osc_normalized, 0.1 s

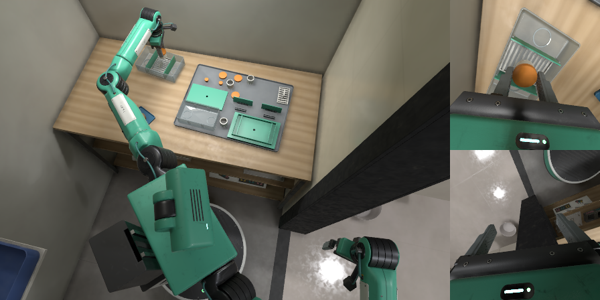R 434 -334 1092, 0 0 -100, -53 85 0, 110. L 350 881 923, 1 0 -100, -58 -82 0, 42. Base. Camera 111 -166 2014, 19 34 -92, 85 -52 -1

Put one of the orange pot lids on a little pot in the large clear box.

[0.000, 0.000, 0.000, 0.000, 0.000, 0.000, -1.00, -0.102, 0.102, -0.014, 0.003, 0.003, -0.102, 0.41, 0.000, 0.000, 0.000]
